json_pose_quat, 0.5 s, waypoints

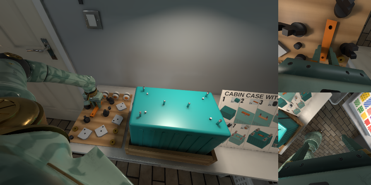R 415 -390 500, 0 0 -100, 0 -100 0, 110. L 341 562 24, 0 0 -100, -42 91 0, 23. Base. Head 38 45. Camera 143 50 624, 56 43 -71, 61 -79 0
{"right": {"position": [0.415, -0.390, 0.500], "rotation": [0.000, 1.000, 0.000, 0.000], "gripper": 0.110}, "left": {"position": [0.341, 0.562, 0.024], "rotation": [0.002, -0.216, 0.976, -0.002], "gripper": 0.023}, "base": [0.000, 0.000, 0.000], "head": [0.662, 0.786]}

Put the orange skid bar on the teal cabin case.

{"right": {"position": [0.415, -0.390, 0.501]}, "left": {"position": [0.377, 0.476, 0.187], "rotation": [0.004, 0.019, 1.000, 0.000], "gripper": 0.000}}
